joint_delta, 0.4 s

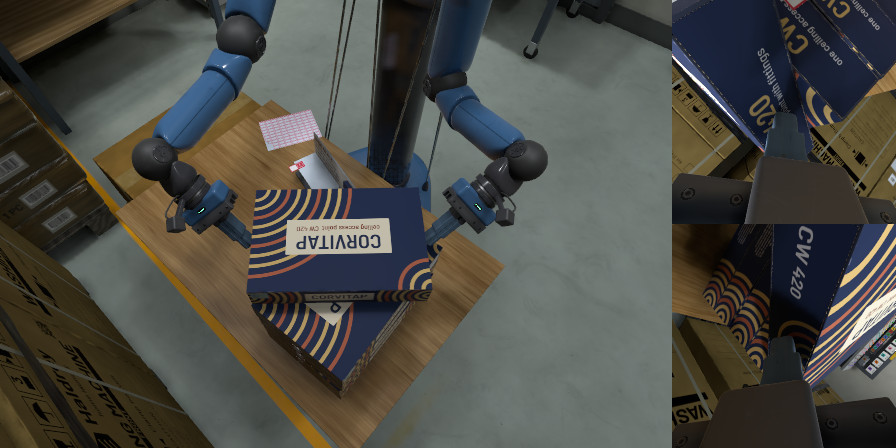R joints -14 45 49 45 -88 149, 642 86 951, -9 70 -71, -69 47 56, 0. L joints 54 -8 120 54 -93 160, 421 377 948, 75 -34 -57, -8 80 -59, 0. Torso joints 695. Base. Camera 850 471 1694, -40 -31 -86, -59 80 -1

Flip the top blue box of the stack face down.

R494490542500480526500 L490502522499492525500 B500500500
